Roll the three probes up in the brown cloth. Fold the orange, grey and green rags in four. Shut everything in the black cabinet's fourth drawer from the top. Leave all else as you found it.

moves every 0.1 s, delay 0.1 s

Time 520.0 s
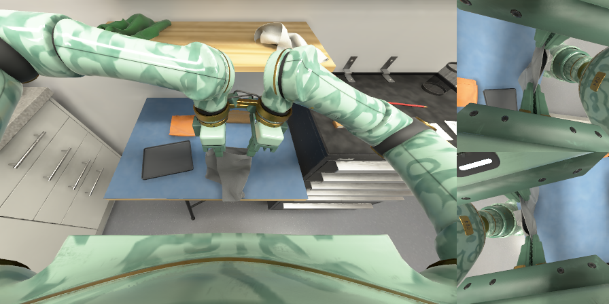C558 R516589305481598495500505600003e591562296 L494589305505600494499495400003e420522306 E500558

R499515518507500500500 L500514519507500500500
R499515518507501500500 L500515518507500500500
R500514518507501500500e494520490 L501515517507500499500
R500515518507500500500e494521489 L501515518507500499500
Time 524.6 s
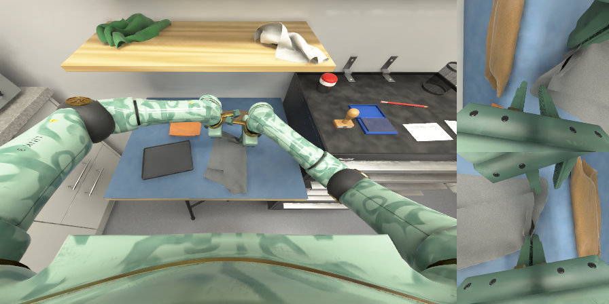C558 R516634348481593530500469595003e576592280 L490631360512591539499539408025e425556304 E500558

L491486488498500498500
L491491485496500499495
L491493482495501499500
L492494479495501500500e487490498
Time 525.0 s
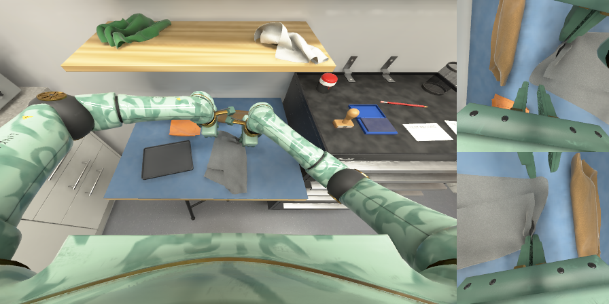C558 R516634348481593530500469595003e576592280 L486625355515592538500538407020e417553303 E500558

L492494477494500500500
L492495476494500499496
L493496475494500499500
L493497474495500500497
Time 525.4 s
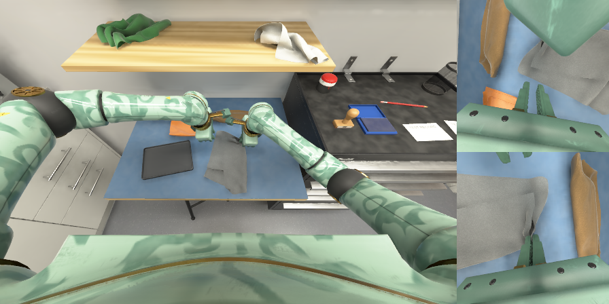C558 R516634348481593530500469595003e576592280 L483623346516594530500531405016e411550302 E500558

R500499500 L495498474495501500500
L497498475494501499500
L498499475494500499500
L499500476494500500496
